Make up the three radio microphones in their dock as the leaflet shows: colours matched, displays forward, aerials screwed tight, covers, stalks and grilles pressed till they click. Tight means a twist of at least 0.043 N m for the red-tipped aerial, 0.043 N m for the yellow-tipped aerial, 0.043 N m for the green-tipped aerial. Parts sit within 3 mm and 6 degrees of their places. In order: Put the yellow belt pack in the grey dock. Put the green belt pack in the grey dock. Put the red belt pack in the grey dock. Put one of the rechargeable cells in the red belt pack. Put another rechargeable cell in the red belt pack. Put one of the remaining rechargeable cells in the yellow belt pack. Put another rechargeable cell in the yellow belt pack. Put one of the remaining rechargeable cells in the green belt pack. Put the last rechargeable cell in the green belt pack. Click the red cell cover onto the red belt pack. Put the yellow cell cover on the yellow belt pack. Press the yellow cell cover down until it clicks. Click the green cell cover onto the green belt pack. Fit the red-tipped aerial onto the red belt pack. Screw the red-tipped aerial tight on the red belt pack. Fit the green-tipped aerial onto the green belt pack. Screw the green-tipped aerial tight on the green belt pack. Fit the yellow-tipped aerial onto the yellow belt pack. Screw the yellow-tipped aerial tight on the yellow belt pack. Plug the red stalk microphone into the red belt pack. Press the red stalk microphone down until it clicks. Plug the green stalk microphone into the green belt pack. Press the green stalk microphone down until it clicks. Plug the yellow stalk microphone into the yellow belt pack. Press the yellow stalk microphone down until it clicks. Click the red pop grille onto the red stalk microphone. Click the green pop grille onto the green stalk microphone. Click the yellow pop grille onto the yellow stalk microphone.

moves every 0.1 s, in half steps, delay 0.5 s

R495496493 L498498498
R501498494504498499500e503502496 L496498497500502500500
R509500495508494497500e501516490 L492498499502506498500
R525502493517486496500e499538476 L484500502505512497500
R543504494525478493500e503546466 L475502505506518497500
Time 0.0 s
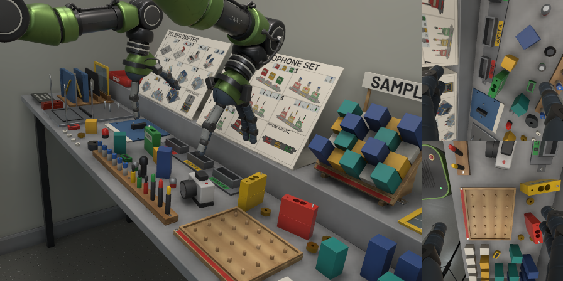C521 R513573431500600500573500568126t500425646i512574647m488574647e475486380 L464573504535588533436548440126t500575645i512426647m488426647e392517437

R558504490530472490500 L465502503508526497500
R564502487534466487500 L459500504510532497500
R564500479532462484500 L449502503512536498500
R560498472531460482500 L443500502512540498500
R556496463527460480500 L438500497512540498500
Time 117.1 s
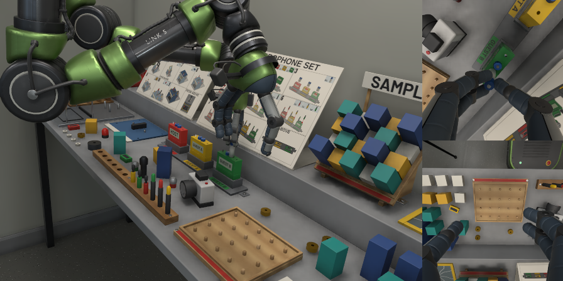C521 R518558400500600500431500573083t500450645i512550647m488550647e431541395 L521592486499600492538508592002t500509645i512491647m488489647e430524481

L496514499
L496512499
L498512500
L496512501
L496514501
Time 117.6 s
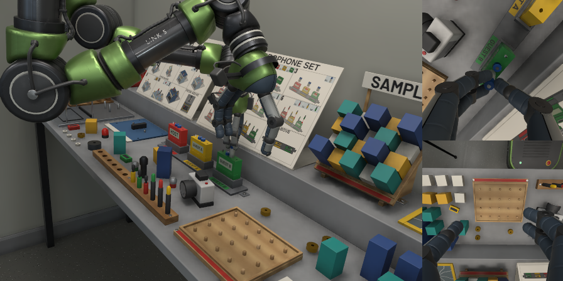C521 R519558400500600500431500573083t500450645i512550647m488550647e431541395 L521595486499600492538508592002t500509645i512491647m488489647e430523481

L496514501
L498512502
L498508500
hold
hold
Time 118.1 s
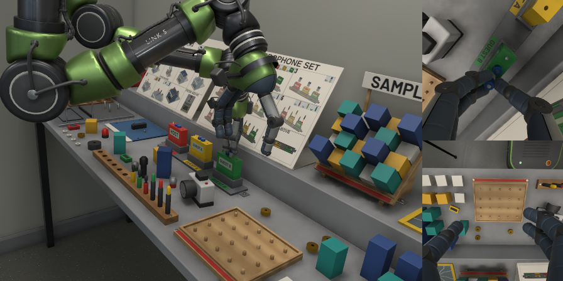C521 R519558400500600500431500573083t500450645i512550647m488550647e431541395 L521598486499600492538508592002t500509645i512491647m488489647e431523481

hold
Lt500496499i500503499m500505498
Lt500499499i500501499m500502499
Lt500501500i500499500m500499500
Lt500502500i500498500m500498500
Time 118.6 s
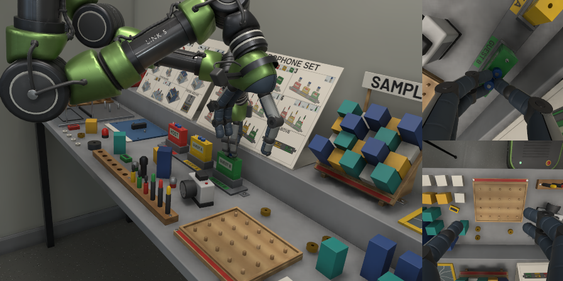C521 R519558400500600500431500573083t500450645i512550647m488550647e431541395 L521600486499600492538508592002t500509645i512491647m488489647e431522481

Lt500503500i500496500m500497500
Lt500505500i500495500m500496500
Lt500509500i500491500m500492500
Lt500509500i500494500m500495500
Lt500507500m500498500
Lt500501500
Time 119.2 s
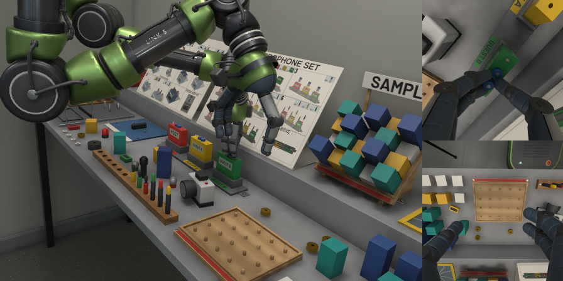C521 R518558400500600500431500573083t500450645i512550647m488550647e431541395 L521600486499600492538508592006t500511645i512489647m488487647e431523481

L496494501
L494480503t500498500m500501500
L485464508500498500500
L458452524500494500500
L425450542500488500500
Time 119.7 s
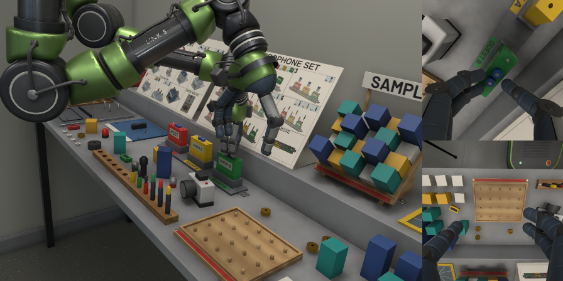C521 R519558400500600500431500573083t500450645i512550647m488550647e431541395 L521600486499600492538508592023t500521645i512482647m488481647e431523481

L397464560500486500500
L381482568500484500500
L373496573500482502500
L370502575500480502500
L370504575500480502500
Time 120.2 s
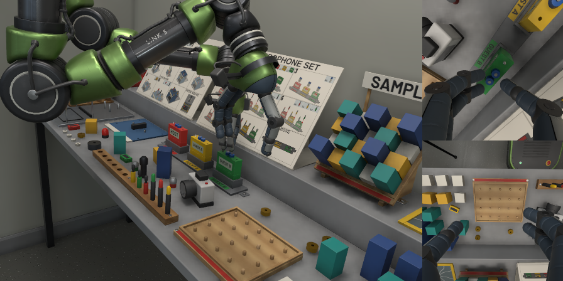C521 R519559400500600500431500573083t500450645i512550647m488550647e431541395 L516594489499600492535508593020t500519645i512481647m488482647e424527482

L370506575502480502500
L371506573502482502500
L373506573502482502500
L373504573500482500500
L373504573500480500500
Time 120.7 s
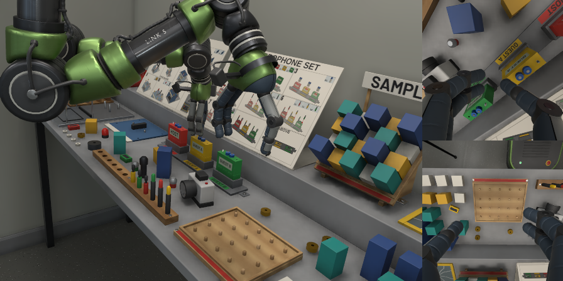C521 R518558401500600500431500573083t500450645i512550647m488550647e431541395 L491592504500600492523508597020t500519645i512481647m488482647e401538487

L370506575502480502500
L373506573502480502500
L373506573502482502500
L373506573502482500500
L373506573502482500500
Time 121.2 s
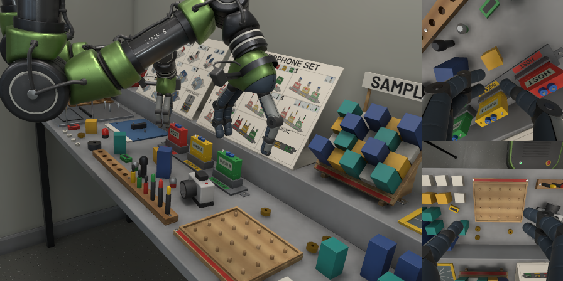C521 R518558401500600500431500573083t500450645i512550647m488550647e431541395 L465593519501600492510508599020t500519645i512481647m488482647e379541486

L373504573502482500500
L373504573502480502500
L373504573502480502500
L373506573502480502500
L373506573502482502500
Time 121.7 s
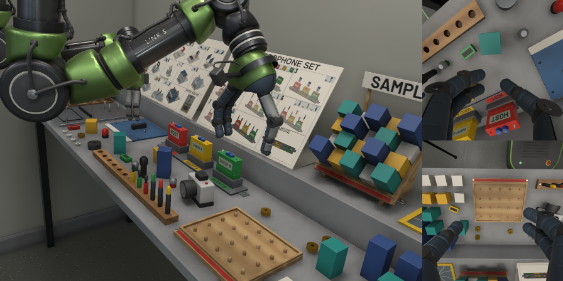C521 R518558401500600500431500573083t500450645i512550647m488550647e431541395 L439594534502600492496508600020t500519645i512481647m488482647e363540479

L373506573502482502500
L373506573502482502500
L375514573502482502500
L379526572504482503500
L394552564502484502500
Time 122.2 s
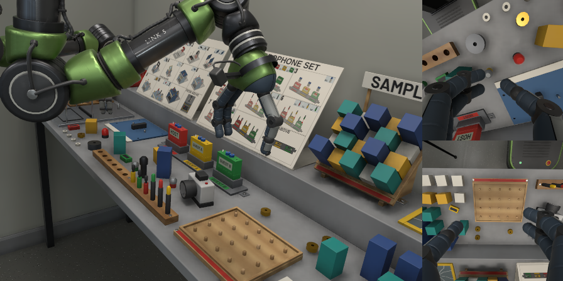C521 R518558401500600500431500573083t500450645i512550647m488550647e431541395 L413595549502600492482508598020t500519645i512481647m488482647e362539468

L414576551502486502500
L445582533
L471572516
L489546507
hold
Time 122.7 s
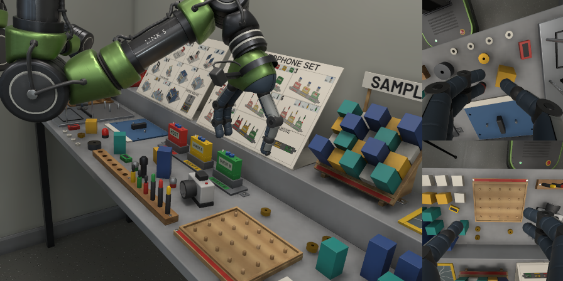C521 R518558401500600500431500573083t500450645i512550647m488550647e431541395 L388600563503600493470508595020t500519645i512481647m488482647e370540467

hold
hold
hold
hold
hold
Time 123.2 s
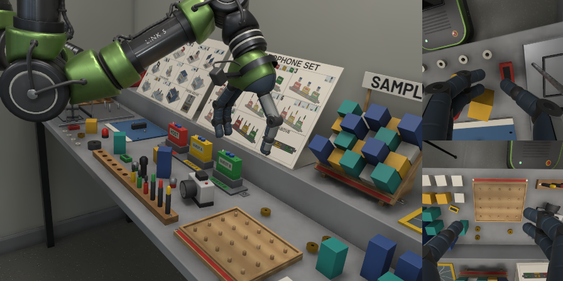C521 R518558401500600500431500573083t500450645i512550647m488550647e431541395 L381612568503600493466508594020t500519645i512481647m488482647e373540471

L500502498
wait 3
L500510498
L501522496
L501530496
L500530498
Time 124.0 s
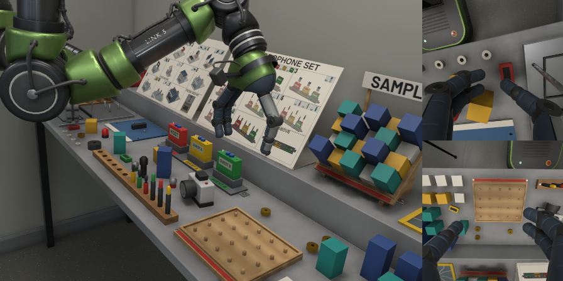C521 R518558401500600500431500573083t500450645i512550647m488550647e431541395 L381613568502600493466507594020t500519645i512481647m488482647e373540471

L498524500
L500518498
L503510492
L508506483
L513506478
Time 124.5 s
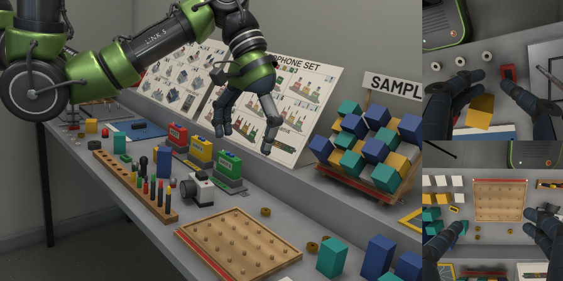C521 R518558401500600500431500573083t500450645i512550647m488550647e431541395 L381616567502600493466507594020t500519645i512481647m488482647e373540471

L514506476t500501501
L511502481
L506498489
L503494494t500501501
L500488498
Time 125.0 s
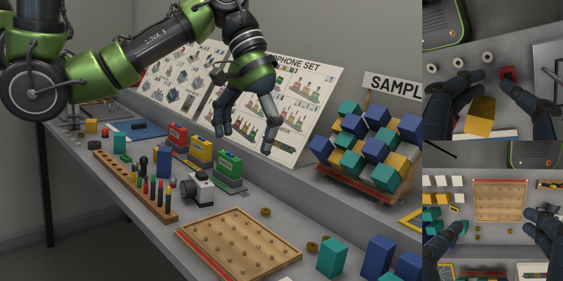C521 R518558401500600500431500573083t500450645i512550647m488550647e431541395 L383619566502600494466507594020t500519645i512481647m488482647e372540471

L498474498
L498456498
L498430500
L497408506502498500500
L491414519504492501500
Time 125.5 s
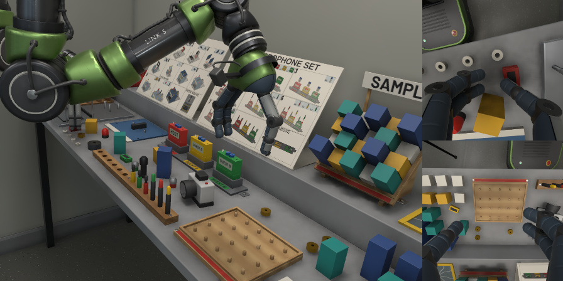C521 R518558401500600500431500573083t500450645i512550647m488550647e431541395 L384618564502600493466507594021t500520646i512481647m488482647e371540469

L485440532508488503500
L485500532506488503500
L490554525504490503500
L494576511
L497568504502498500500
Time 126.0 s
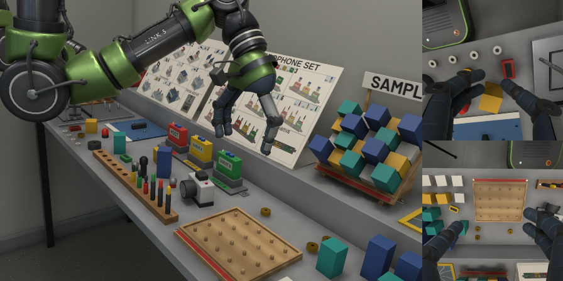C521 R518558401500600500431500573083t500450645i512550647m488550647e431541395 L384604565502600494465506593021t500520646i512481647m488482647e371540468

L498542500
hold
hold
hold
hold
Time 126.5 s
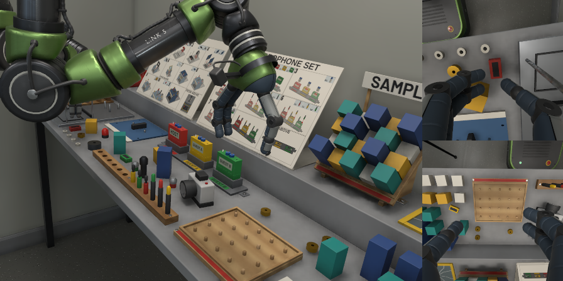C521 R518558401500600500431500573083t500450645i512550647m488550647e431541395 L382611570501600497459503591021t500520646i512481647m488482647e372540472

L498516502t500507500i500493500m500492500
L495532503
L495546503
L498546502
L498534500
hold
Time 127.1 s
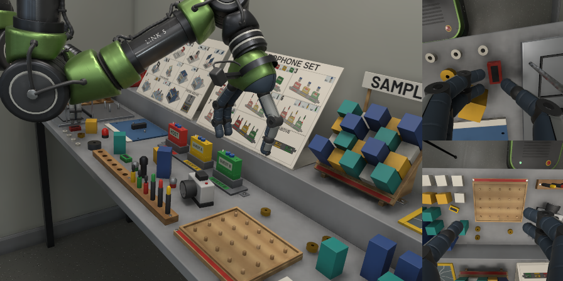C521 R518558401500600500431500573083t500450645i512550647m488550647e431541395 L382614570501600498459503591021t500520646i512481647m488482647e372540472

hold
Lt500501500
hold
hold
L498500498t500495500i500506500m500506500
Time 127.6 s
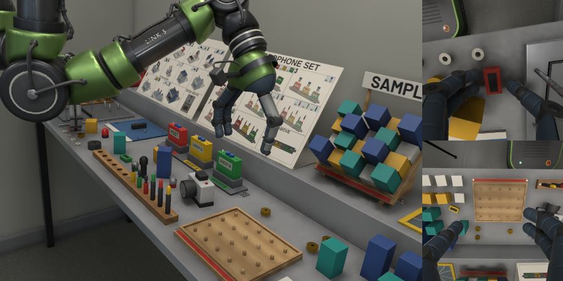C521 R518558401500600500431500573083t500450645i512550647m488550647e431541395 L382622570501600497459503591035t500527646i512475647m488474647e373541474

hold
L500500498500500500500t500494500i500506500m500506500
Lt500494500i500506500m500506500
Lt500494500i500506500m500506500
Lt500494500i500506500m500506500
L498500498t500497499i500503499m500502499
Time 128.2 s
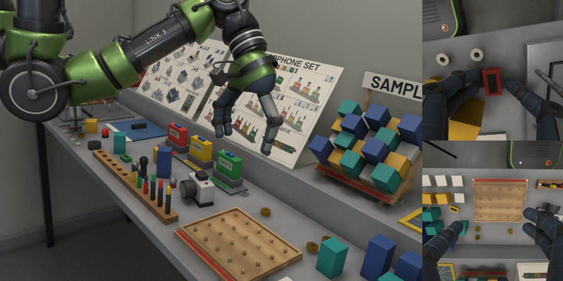C521 R518558401500600500431500573083t500450645i512550647m488550647e431541395 L382622570501600498459502591031t500525646i512477647m488477647e373541474

Lt500492497i500506498m500505498
Lt500488495i500509496m500508496
Lt500487495i500510496m500510496
L500498500t500488495
hold
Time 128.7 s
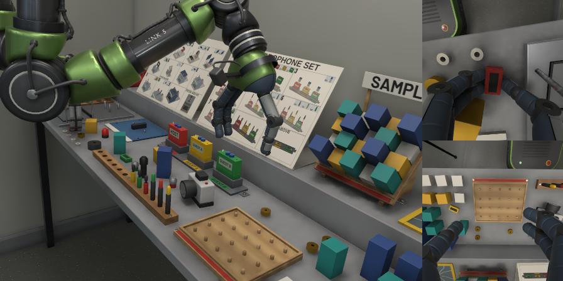C521 R518558401500600500431500573083t500450645i512550647m488550647e431541395 L382622570501600498459502591020t500520646i512483648m488483648e373541474

hold
hold
L498482498
L498460498
L502428498
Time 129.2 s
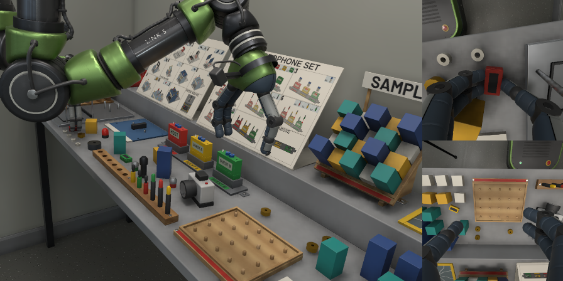C521 R518558401500600500431500573083t500450645i512550647m488550647e431541395 L382622570501600498459502591018t500518645i512483647m488483647e373541474

L508402497500504500500
L530388488500512500500
L553392479500522500500
L583414469500534500500
L606442464498542500500
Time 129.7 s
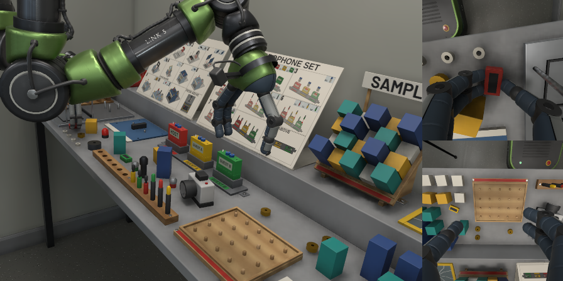C521 R518558401500600500431500573083t500450645i512550647m488550647e431541395 L382617570501600498459502591018t500518645i512483647m488483647e372541473

L621468458498548500500
L627484455498552498500
L631492456498554498500
L632494454498554498500
L633496456498554498500
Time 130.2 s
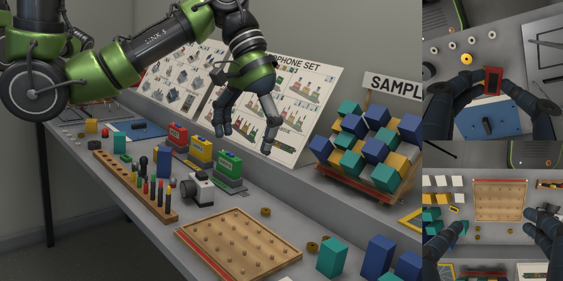C521 R518558401500600500431500573083t500450645i512550647m488550647e431541395 L394597566500600499475501597018t500518645i512483647m488483647e369540469

L634496454498554498500
L633496456500554498500
L634496454500554498500
L633496456498554498500
L634496454498554498500
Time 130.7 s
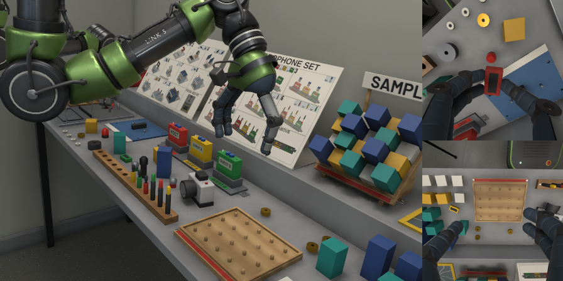C521 R518558401500600500431500573083t500450645i512550647m488550647e431541395 L421595558499600498512502599018t500518645i512483647m488483647e366540474

L632496454498552498500
L631496456498552498500
L627498457498552498500
L621502458500548498500
L596510467500540498500
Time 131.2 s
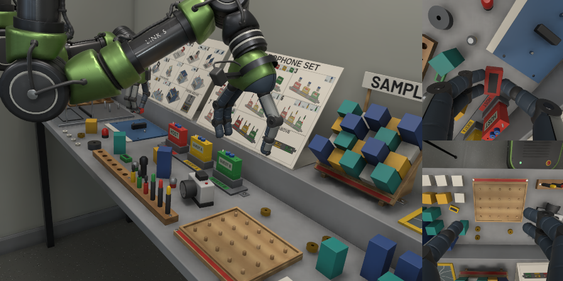C521 R518558401500600500431500573083t500450645i512550647m488550647e431541395 L448594549498600498549502587018t500518645i512483647m488483647e372541483

L568516475500528498500
L538514487
hold
hold
Lt500490497i500511496
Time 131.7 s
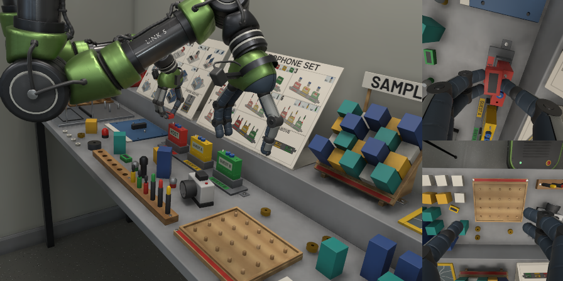C521 R518558401500600500431500573083t500450645i512550647m488550647e431541395 L474594541497600499576503565018t500518645i512483647m488483647e385541491

hold
hold
L498500500
L496504497
L496508497
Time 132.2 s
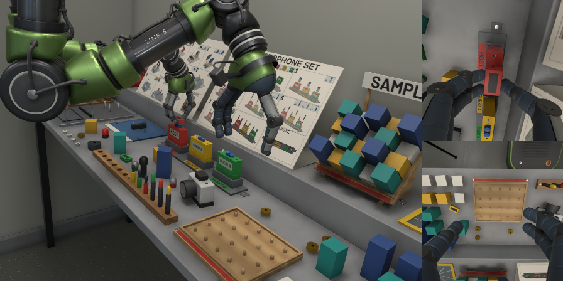C521 R518558401500600500431500573083t500450645i512550647m488550647e431541395 L479596539498600499580502560018t500518645i512483647m488483647e388540492

L496508497
L496508499
L498506500
L498506500
L498506500
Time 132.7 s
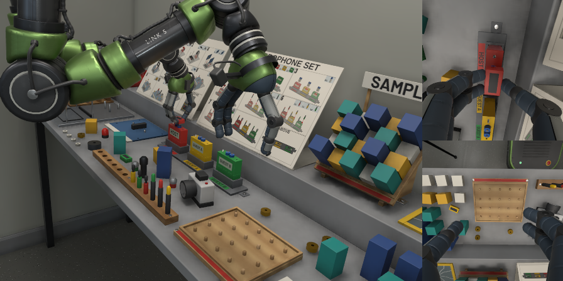C521 R518558401500600500431500573083t500450645i512550647m488550647e431541395 L479597539498600499580502560018t500519645i512484647m488483646e388540492

hold
L498504500
hold
hold
hold
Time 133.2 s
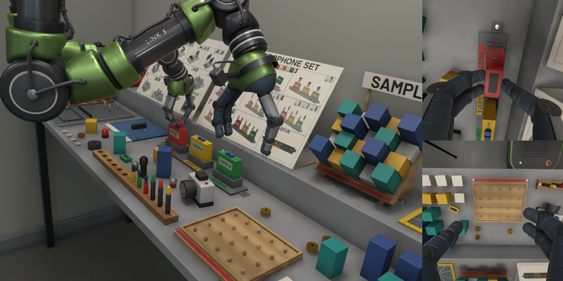C521 R518558401500600500431500573083t500450645i512550647m488550647e431541395 L479599539498600499580502560018t500519645i512484647m488483646e388540492

L498502498t500486494i500512495m500511496
L498504498t500476489i500520491m500519492
L498508500t500471484i500524488m500523489
L498512500i500525488m500524489
L498514500t500472485
L496514499
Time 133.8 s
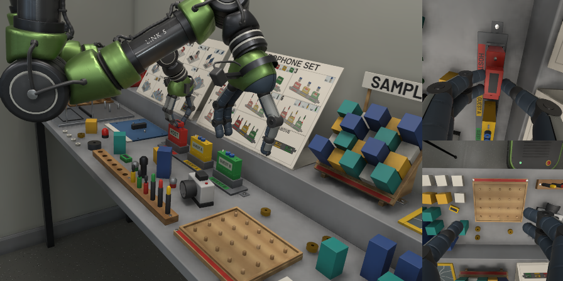C521 R518558401500600500431500573083t500450645i512550647m488550647e431541395 L479599539498600499580502560018t500519645i512484647m488483646e388540492

L496518499
L496520499
hold
L496516499
L496508499t500472485i500524490
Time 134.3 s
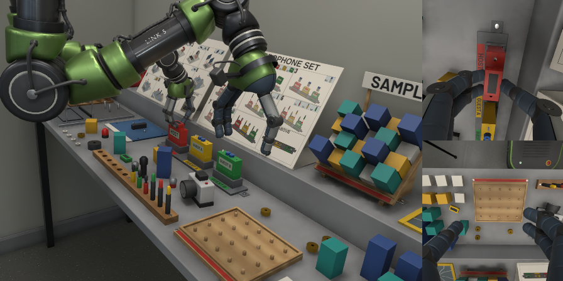C521 R518558400500600500431500573083t500450645i512550647m488550647e431541395 L479601539498600499580502560016t500517644i512484646m488483646e388540492

L496500499
L496498499
hold
hold
hold
R509510493500504500500t500505500i500496500m500496500 Lt500478490i500519493m500518493
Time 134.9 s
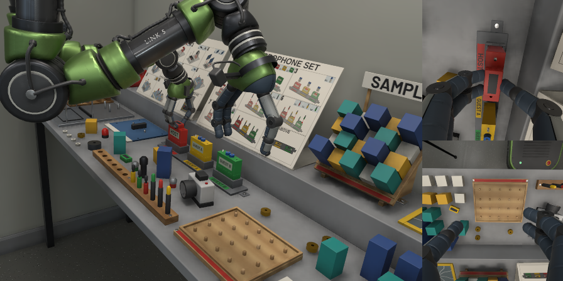C521 R518558400500600500431500573083t500450645i512550647m488550647e431541395 L479601539498600499580502560016t500517644i512484646m488484646e388540492

R524524485500510500500t500512500i500488500m500488500 L496498499t500492497i500507498m500506498
R548546474500516500500t500512500 L496484501500498500500t500501500i500499500m500499500
R568562465500522500500t500512500i500488500m500488500 L490466503500494500500t500502500i500498500m500498500
R581576457502526500500t500501500i500499500m500499500 L469442508500484500500t500503500i500497500m500497500
R586582451502530500500t500506499i500495499m500495499 L441428514500470500500t500503500i500497500m500497500
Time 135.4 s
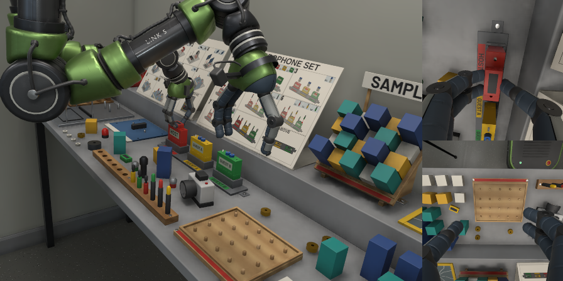C521 R519559400500600500432500573082t500451645i512549647m488549647e431541395 L479601539498600499580502560017t500517644i512483646m488483646e388540492

R588586448502532500500t500503500i500496500m500496500 L410428520500456500500i500496500m500496500
R588586448500532500500t500505500i500495500m500495500 L391434525500446500500t500503501i500496500
R588586448500532498500t500501500i500499500m500499500 L379440527502440500500m500498500
R588588452500532498500t500509498i500493499m500493499 L375446529502438500500t500502501
R581596455500528498500t500501500i500498500m500498500 L375448529502436500500t500502500m500499500
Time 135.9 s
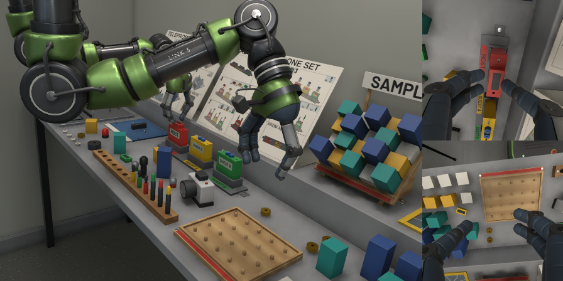C521 R533572394499600501444499583057t500463645i512537647m488537647e441541398 L475593540498600498575502566024t500521644i512480647m488480646e385541491

R572604460500526498500t500505499i500495499m500495499 L375450529500436500500
R555612469500520498500t500497501i500501500m500501500 L374450531500434502500t500501500
R537612479500514498500t500497501 L372450531500434502500
R520596489i500502501m500502501 L372450531502434502500
R509572493 L371450530502436502500
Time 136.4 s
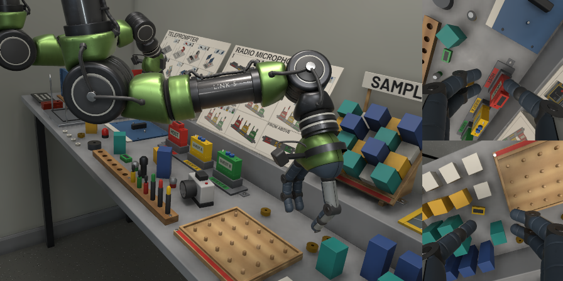C521 R551590384499600502463497593041t500472644i512530646m488530646e459540398 L451581546500600499542501591031t500524645i512476647m488477647e373541484

R500542498 L372448531502436502500
R498520500 L372450531502436502500
L377452529502438502500
L383454528500440502500
L404462523500452502500
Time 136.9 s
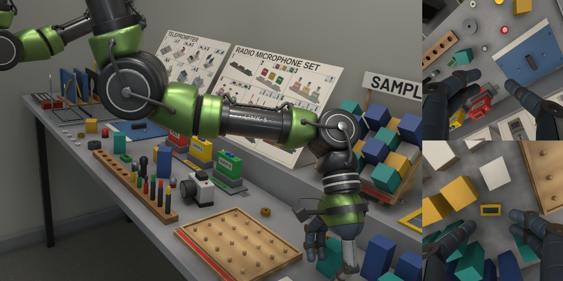C521 R559611379499600503473497596046t500468645i512531647m488531647e470537397 L426570552501600499497501600032t500525645i512476647m488476647e367541478

L427472518500464502500
L456484510500478502500
L477492505
hold
hold
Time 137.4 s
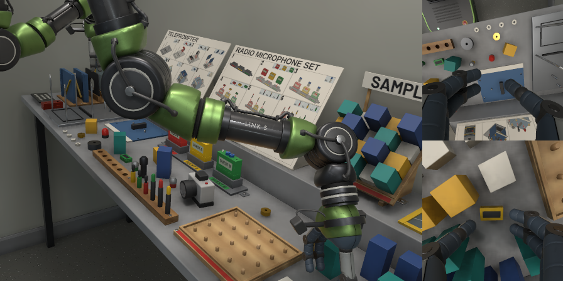C521 R559614379499600503473497596046t500468646i512531647m488531647e471537397 L402560557501600500456501590032t500525645i512476647m488476647e368541475

hold
hold
hold
L496500499
hold
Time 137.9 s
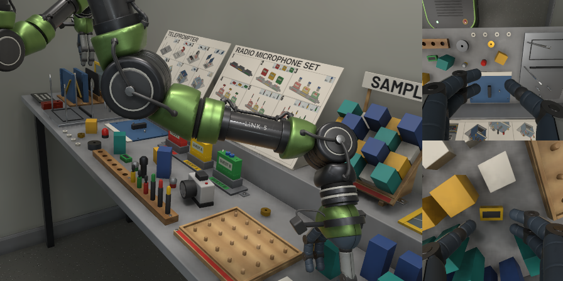C521 R559614379499600503473497596046t500468646i512531647m488531647e471537397 L397558559500600500448500585032t500525645i512476647m488476647e370541475

hold
R498514498
R496530497
R496542497
R496544497
R498530500
R498516500
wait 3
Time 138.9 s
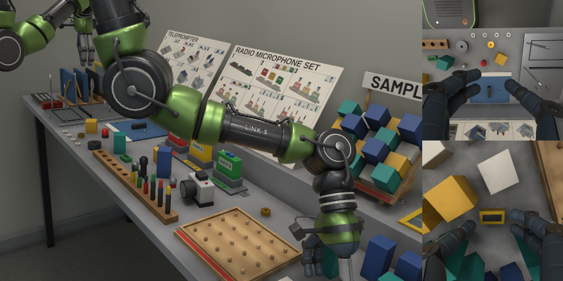C521 R559619379499600503473497596046t500468646i512531647m488531647e473536397 L397558559500600500448500585032t500525645i512476647m488476647e370541475

Rt500504500i500496500m500496500
Rt500505500i500495500m500495500
Rt500505500i500495500m500495500
Rt500505500i500495500m500495500
Rt500501500i500499500m500495500
Rm500495500
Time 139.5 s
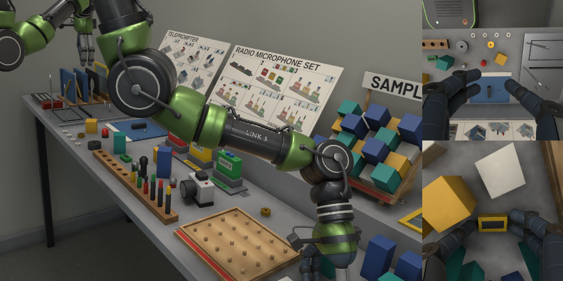C521 R559622379500600502472498596045t500469645i512530647m488530647e474536397 L397558559500600500448500585032t500525645i512476647m488476647e370541475

Rt500505499i500496499m500497499
Rt500510497i500492498m500495498
Rt500514496i500490497m500492497
hold
Rm500491498
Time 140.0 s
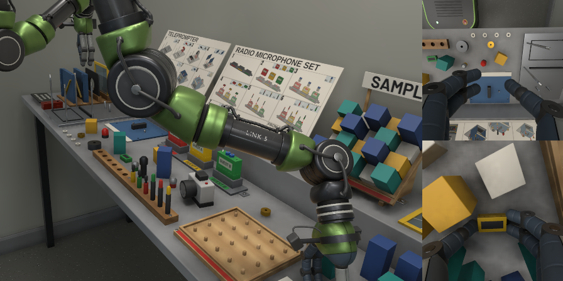C521 R559622379500600502473498596037t500472646i512527647m488525647e473536397 L397558559500600500448500585032t500525645i512476647m488476647e370541475

Ri500490498
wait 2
R498480500
R498456500
R497420504
R492394513
R481384538500496500500
R468392566500494500500
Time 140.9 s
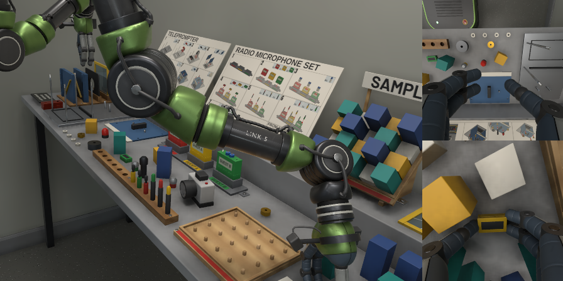C521 R559622379499600502473497596034t500474645i512526647m488524647e473536397 L397558559500600500448500585032t500525645i512476647m488476647e370541475

R454420597500492502500
R447450616500492502500
R441474629500490502500
R439488635502490500500
R439494635502488500500
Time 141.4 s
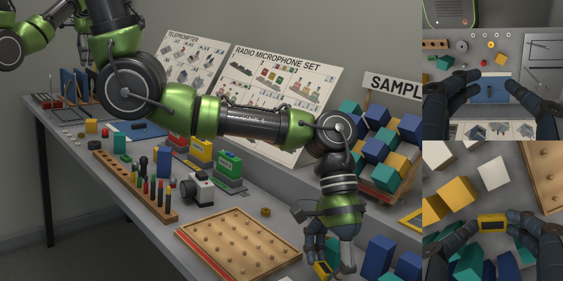C521 R558605382500600502472498596034t500474645i512526647m488525647e466538398 L397558558500600500448500585032t500525645i512476647m488476647e370541475

R439496635502488500500
R437498634502490502500
R439496635502490502500
R439496635502490502500
R438496637502488500500
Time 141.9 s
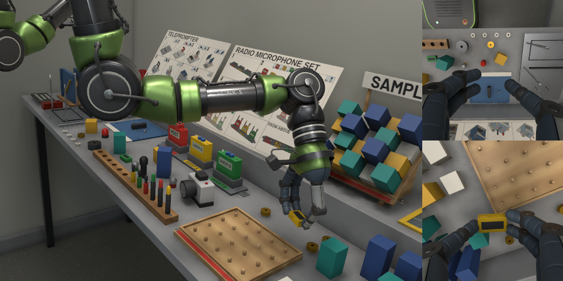C521 R547596407500600502465498594034t500474645i512526647m488525647e456540402 L397558559500600500448500585032t500525645i512476647m488476647e370541475

R438498637502488500500
R438498637502490500500
R438498637502490500500
R438496637502490500500
R441496635502488500500
